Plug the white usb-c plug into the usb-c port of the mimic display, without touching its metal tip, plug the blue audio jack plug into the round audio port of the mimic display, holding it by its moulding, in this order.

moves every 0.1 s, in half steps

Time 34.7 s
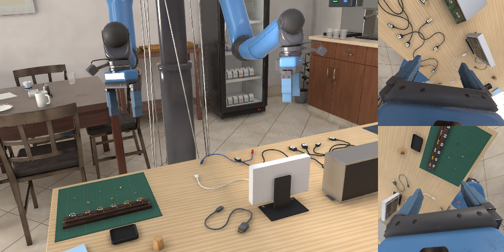C521 R449580482502599483420512558094e437551565 L578580502503599490450493414094e552549579

R500500500500500500460
R502500501501504498460 L501494498496500499500
R504498501499512496460 L502484494491500497500
R509498503499526491500 L503462486483500494500
R519500506500542487500 L506436477473500491500
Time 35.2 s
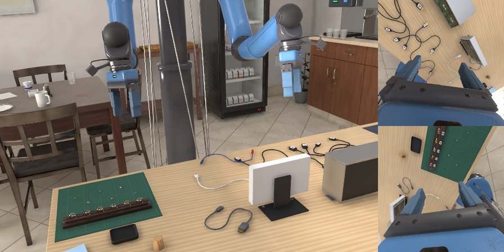C521 R451580482505598483430516570076e437551566 L578573499506598480450486415094e552550580

R530498510499554483460 L506414468468502489500
R538498513498560480467 L507404466468502489500
R544500513500562481500 L509404465468500489500
R549500512500564481500 L509410467468500489500
R551498513499564478500 L506432475474500489500
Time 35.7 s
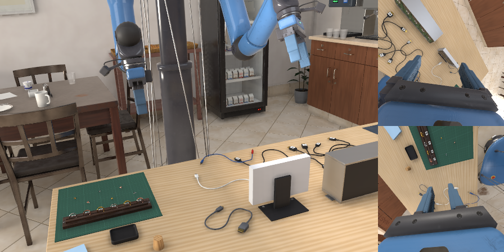C521 R462579485510597477485525596036e439553570 L580548490515586451446466423094e552548578

R552498515499564478500 L503458484482500492500
R551498517501562479500 L501478492489500496500
R552498515501562479500
R552500515498564480500
R554500516498564480500
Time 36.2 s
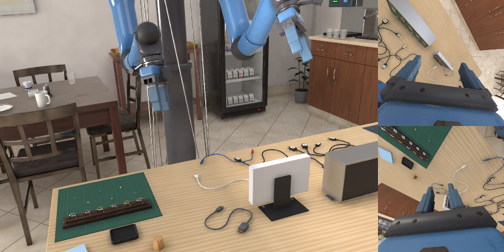C521 R477579490512594468547523585036e443555576 L581544488518582446446462425094e552549578

R554498516499564478500
R554498516501564479500
R552498515501562479500
R552498515499562478500
R547500516498560480500
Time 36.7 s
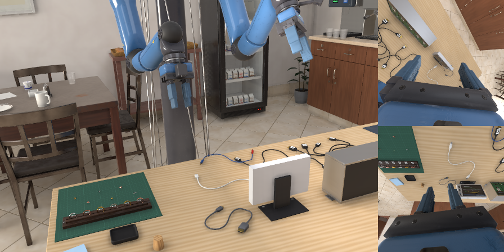C521 R492579494509591461591509541036e447555580 L581544488518582446446462425094e552549578

R542500514500556481500
R534498511501544485500
R525498508499528491500
R513498504499514496500
hold
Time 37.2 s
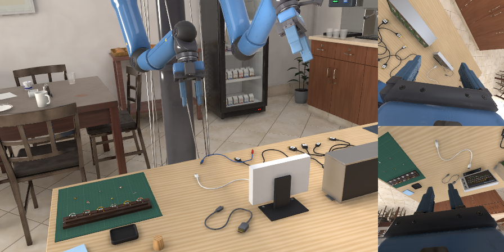C521 R499579496505591458599500513036e451555580 L581544488518582446446462425094e552549578

R500500500
R500500500
hold
R500502500 L499502502
R500510500e500510500 L501510503e500510500
R500520500e500522500 L500520500e500522500
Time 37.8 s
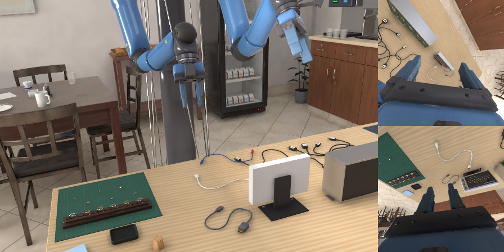C521 R499581496505591458599500513036e451555580 L581546489518582446446462425094e552550578

R500528500e500532500 L500530500e501532498
R500536500e500538500 L500536500e500538500
R500546500e497542501 L500546500e499542504
R500552500e497542503 L500550500e498544506
R499544502e497542501 L500544500e499542504
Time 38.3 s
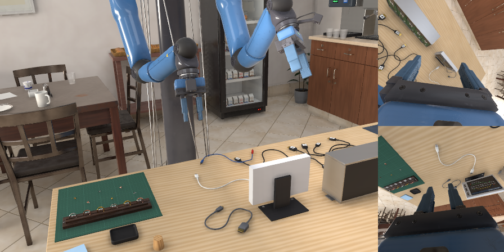C521 R499593496505591458599500513036e451566580 L581558488518582446446462425094e552560579

R499538502e500540500 L499538502e500540500
R500538500e500540500 L499538502e500540500
R500540500e500540500 L500540500e500540500
R500540500e499540502 L500542500e500540500
R500538500e500540500 L500538500e500540500
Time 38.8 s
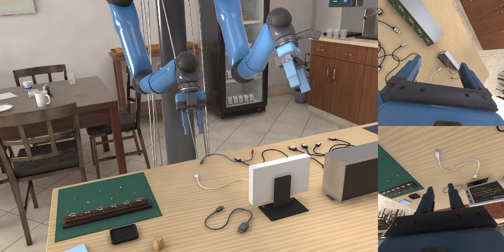C521 R499604496505591458599500513036e451577581 L581570488518582446446462425094e552572579

R500538500e500540500 L500538500e500540500
R500540500e497540501 L500540500e500540500
R499538502e499540502 L499538502e500540500
R499538502e500540500 L499538502e500540500
R500540500e500540500 L500538500e500540500
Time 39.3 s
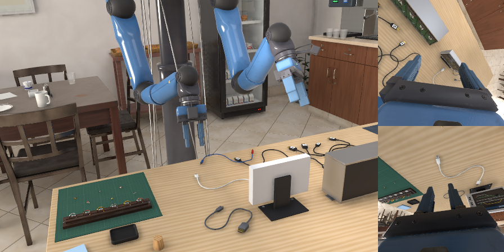C521 R499615496505591458599500513036e451588581 L581581489518582446446462425094e552583579

R500540500e500540500 L500540500e500540500
R500536500e500540500 L500538500e500540500
R500538500e500540500 L500538500e500540500
R500538500e500540500 L500536500e500540500
R500540500e500540500 L500540500e500540500
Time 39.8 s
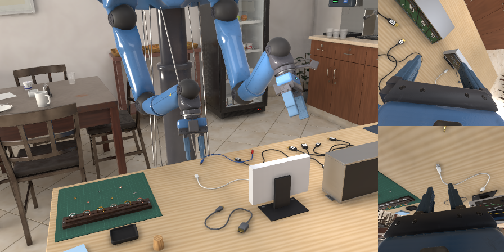C521 R499625496505591458599500513036e451600580 L581591488518582446446462425094e552594579

R500538500e500540500 L499540502e500540500
R500534500e500540500 L499534502e501538498
R500528500e501538498 L500526500e502536494
R499518502e501528498 L500518500e502526494
L500508500
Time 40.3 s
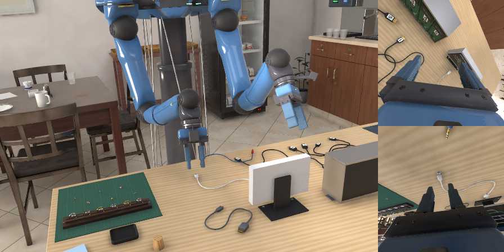C521 R499634496505591458599500513036e451610580 L581600488518582446446462425094e552604578

R500500500
hold
hold
hold
R501514498501500498488
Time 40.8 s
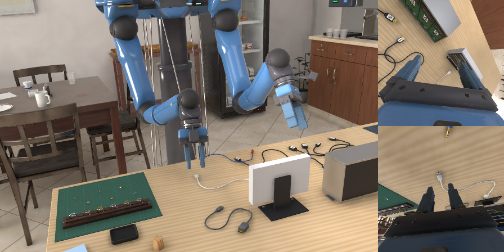C521 R499634496505591458599500513036e451610580 L581600488518582446446462425094e552604578

R501526496
R501530498
R500526500
R499516502
hold
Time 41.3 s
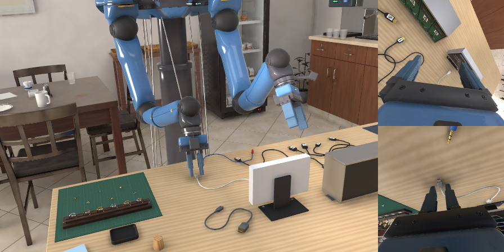C521 R499641495506591458599499513024e450610581 L581600488518582446446462425094e552604578

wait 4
R500500500
R502502501499500502500
R502506501
R500508500
R500508500
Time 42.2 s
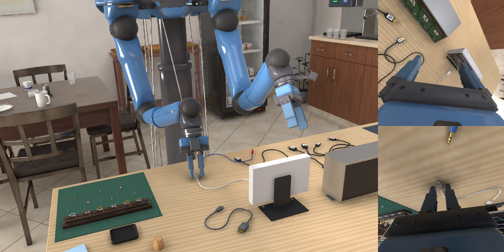C521 R499642495505591458599500513024e450610581 L581600488518582446446462425094e552604578

R500506500
R500506500
R499510502
R500500500
hold
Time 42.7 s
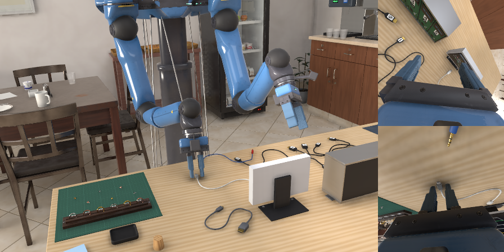C521 R499642495505591458599500513024e450610582 L581600489518582446446462425094e552604578

hold
hold
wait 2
R500500500500500500476
hold
hold
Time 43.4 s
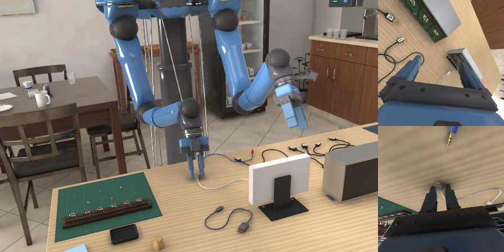C521 R499642495505591458599500513024e450610582 L581600488518582446446462425094e552604578

hold
hold
hold
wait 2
R500492500500504500500
R502484501500510500500
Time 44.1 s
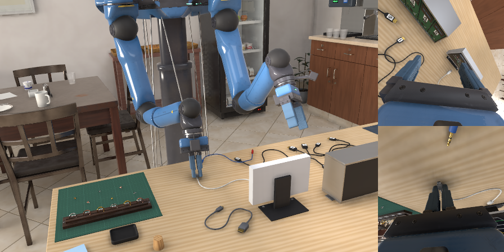C521 R499642495505591458599500512011e450610581 L581600488518582446446462425094e552604578

R508480503500524500500
R514482503500540500500
R518484502500552500500
R519488500500558500500
R517492499500558500500
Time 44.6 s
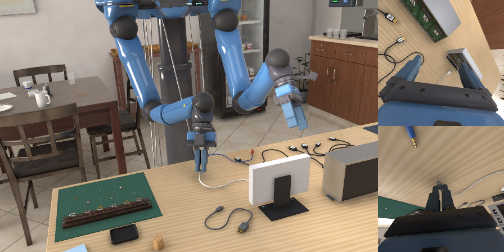C521 R503637496488591459596500472011e459606576 L581600488518582446446462425094e552604578

R518494497500558500500
R516496497500558500500
R516498495500558500500
R517500493501558498500
R515502492501558498500
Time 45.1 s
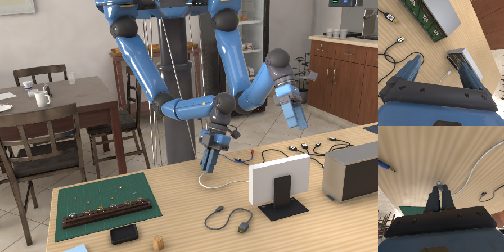C521 R508637494468591472566500425011e471596567 L581600488518582446446462425094e552604578

R513506492500558500500
R513508492500558500500
R511512491501554498500
R509516490499548497500
R506518494498530499500
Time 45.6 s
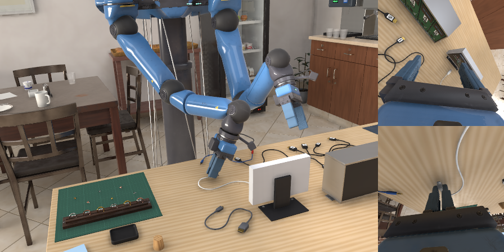C521 R511640492459591492519500402011e481581554 L581600488518582446446462425094e552604578

R503516499500512500500
hold
hold
R500500500
hold
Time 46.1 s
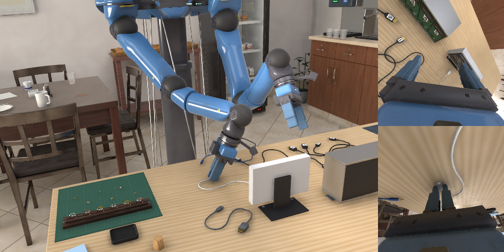C521 R512642491458591495513500401011e482578552 L581600488518582446446462425094e552604578

R500500500500502500500
hold
hold
R500500500500500500512
hold
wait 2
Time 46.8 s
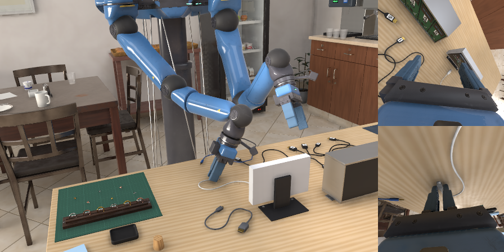C521 R512642491458591495512500401014e482577552 L581600488518582446446462425094e552604578

hold
hold
hold
hold
hold
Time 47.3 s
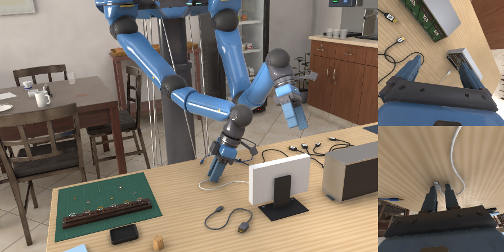C521 R512642491458591495512500401023e482577552 L581600488518582446446462425094e552604578

R502500501501498492500
R504500499502496482500
R504504501504496468500
R503504503506496456500
R503502503509492446500
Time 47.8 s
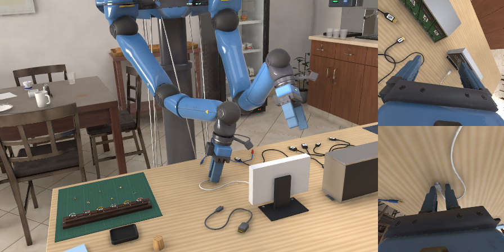C521 R513643492481598497515500401023e473588555 L581600488518582446446462425094e552604578

R503498503511490442500
R505498504513492441500
R506496502514492439500
R506496502514490439500
R505496504516490440500
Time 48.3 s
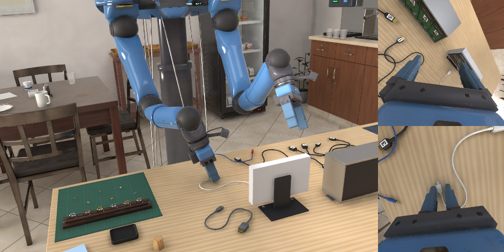C521 R514642492537593509524499403023e456598558 L581600488518582446446462425094e552604578

R505496504518494441500
R505496504517496442500
R505496504516496444500
R505498504516498451500
R504498501511500466500
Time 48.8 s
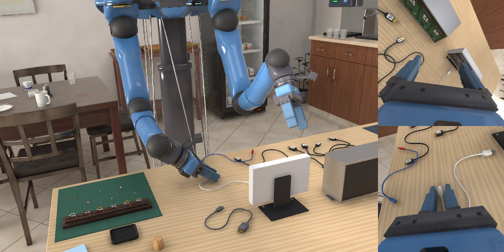C521 R515641493578558523529500404023e447599556 L581600488518582446445462425094e552604578

R503500499505500478500
R502500501503500491500
hold
R502502501
hold
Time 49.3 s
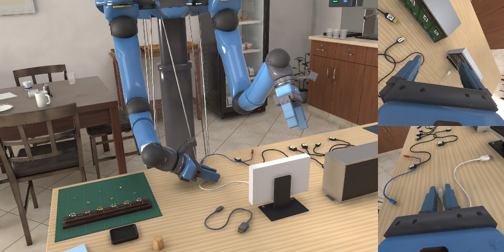C521 R516641493583550525529500404023e446598555 L581600489518582446446462425094e552604578

hold
R503502505500490500500
R504500508500482500500
R504500508500486500500
hold
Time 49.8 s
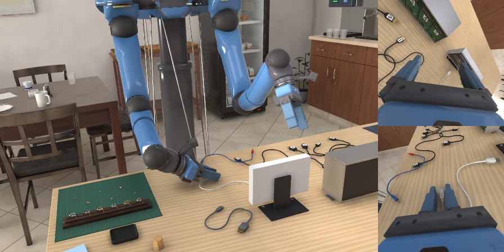C521 R516641494581550532537500407023e447595551 L581600488518582446446462425094e552604578

R501500503
hold
hold
hold
R500500500500500500477
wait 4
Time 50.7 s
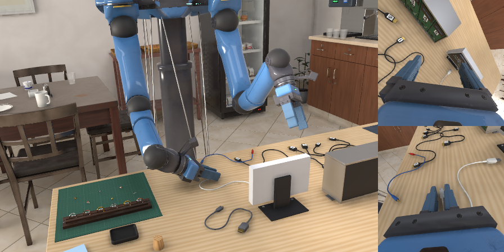C521 R516641494581550532537500407020e447595551 L581600488518582446446462425094e552604578

hold
hold
hold
hold
hold
R502488501
